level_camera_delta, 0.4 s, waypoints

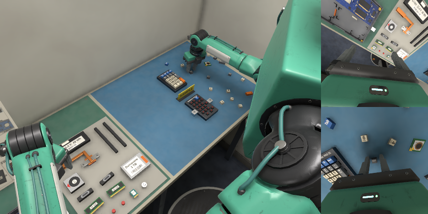R 221 921 1072, -4 100 8, 88 0 48, 30. L -250 686 297, 0 100 0, 39 0 92, 110. Base. Camera 943, 4 76 65, 100 -6 0

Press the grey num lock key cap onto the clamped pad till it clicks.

R500502501500502500470 L500500500500500500500 B500500500
